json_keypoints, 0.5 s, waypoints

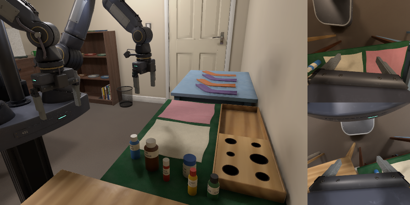R 309 -2 187, 0 0 -100, 0 100 0, 110. L 370 368 164, 0 0 -100, 0 100 0, 110. Base. Camera 876 -299 418, -53 76 -37, 83 56 -4
{"right": {"points": [309.3, -2.3, 307.0, 309.1, -67.4, 187.1, 309.1, 62.6, 187.0]}, "left": {"points": [370.2, 367.8, 283.8, 370.0, 432.7, 163.8, 370.0, 302.7, 163.9]}, "base": [0.0, 0.0, 0.000]}

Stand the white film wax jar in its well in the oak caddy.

{"right": {"points": [309.0, -2.0, 307.1, 308.9, -67.1, 187.1, 308.9, 62.9, 187.0]}, "left": {"points": [369.9, 368.1, 283.8, 369.8, 433.0, 163.7, 369.8, 303.0, 163.8]}, "base": [92.7, 118.1, 0.125]}
